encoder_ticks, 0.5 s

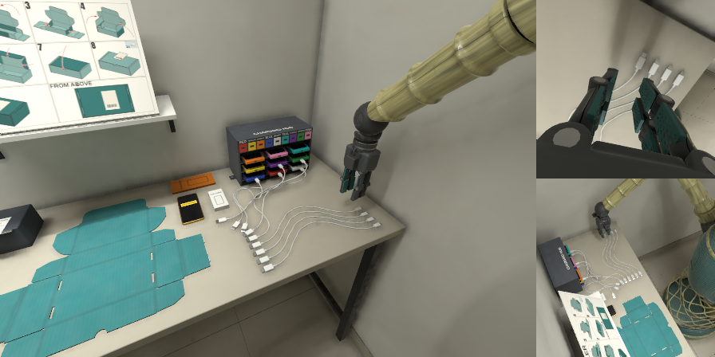R joints 147 15 11 103 -24 -48 74, 742 -243 87, 0 1 -100, -84 -55 -1, 33. Torso joints 485. Base. Camera 138 3 532, 83 3 -56, 3 -100 0
3717,2214,2168,3219,1775,1504,2896,33,485,0,0,2048

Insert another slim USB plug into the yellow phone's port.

3694,2199,2134,3236,1792,1552,2944,33,485,0,0,2048
